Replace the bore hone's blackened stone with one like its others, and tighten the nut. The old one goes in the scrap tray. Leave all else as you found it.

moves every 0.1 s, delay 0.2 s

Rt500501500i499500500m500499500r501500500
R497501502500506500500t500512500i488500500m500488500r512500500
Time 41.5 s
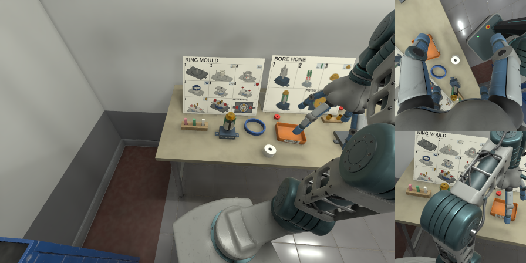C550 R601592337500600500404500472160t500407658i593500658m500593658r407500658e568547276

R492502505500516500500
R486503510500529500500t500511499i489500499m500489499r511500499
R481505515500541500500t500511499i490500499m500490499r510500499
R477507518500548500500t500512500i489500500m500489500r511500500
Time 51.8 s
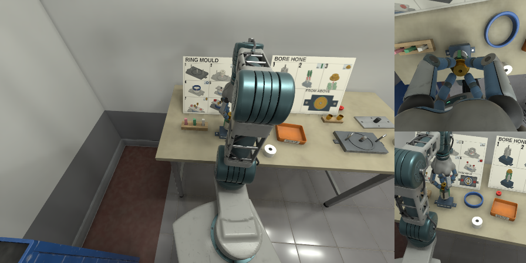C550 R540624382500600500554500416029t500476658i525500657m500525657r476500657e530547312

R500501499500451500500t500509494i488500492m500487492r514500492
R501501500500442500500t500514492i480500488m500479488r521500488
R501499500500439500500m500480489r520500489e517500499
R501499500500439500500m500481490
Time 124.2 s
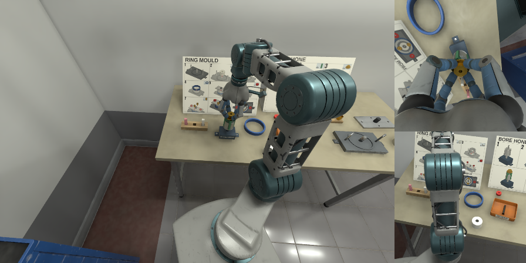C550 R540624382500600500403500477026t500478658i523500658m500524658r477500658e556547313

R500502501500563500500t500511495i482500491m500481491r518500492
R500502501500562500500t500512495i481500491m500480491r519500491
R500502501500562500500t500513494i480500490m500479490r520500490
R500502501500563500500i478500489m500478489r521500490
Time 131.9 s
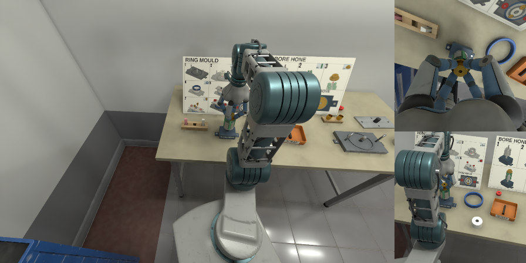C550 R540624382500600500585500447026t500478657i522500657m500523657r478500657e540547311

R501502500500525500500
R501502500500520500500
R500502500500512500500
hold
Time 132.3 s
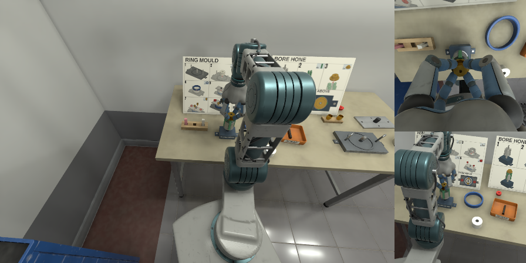C550 R540624382500600500562500421026t500478657i522500657m500523657r478500657e538547311

hold
R500501500t500514493i479499489m500478489r522499488
R500499500t500505498i492500497m500492497r508500497
R500489500t500499500i501500500m500501500r499500500
R501475500500503500500t500497500i503500500m500503500r497500500
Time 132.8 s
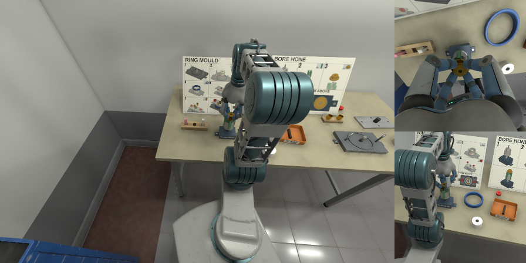C550 R540624382500600500552500415025t500478657i522500657m500522657r478500657e537547311

R500458500t500495500i505500500m500505500r495500500
R500453500t500483500i517500500m500517500r483500500
R500461500t500481500i520500500m500519500r481500500
R500474500t500485500m500515500r485500500e503500504
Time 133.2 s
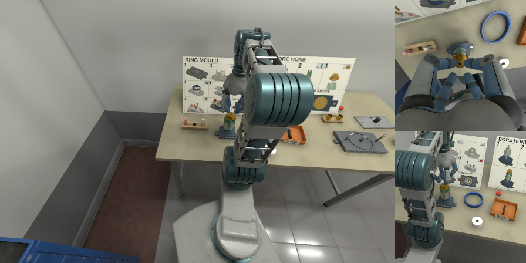C550 R540612382500600500550501414034t500474657i526500657m500527657r473500657e537547310

R499487500e504500504
Ri503500500e502500503
R500500500
hold
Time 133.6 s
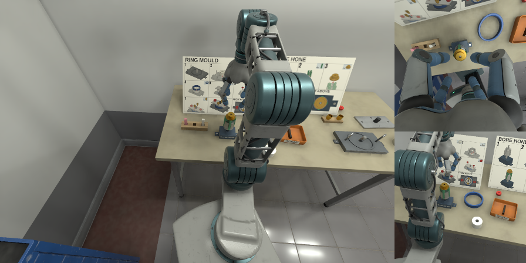C550 R540602382500600500550500413069t500456657i544500657m500544657r457500657e537547310

hold
hold
hold
hold
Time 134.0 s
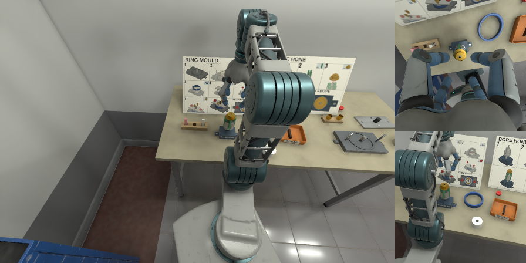C550 R540602382500600500550500413069t500456657i544500657m500544657r456500657e537547311

hold
hold
hold
hold
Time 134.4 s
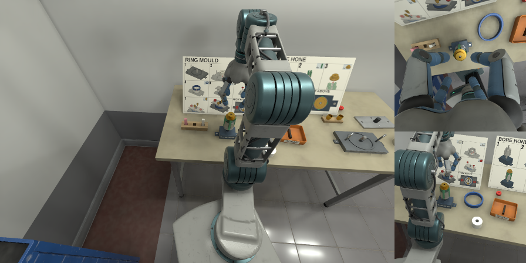C550 R540602382500600500550500413069t500456657i544500657m500544657r456500657e537547311

done
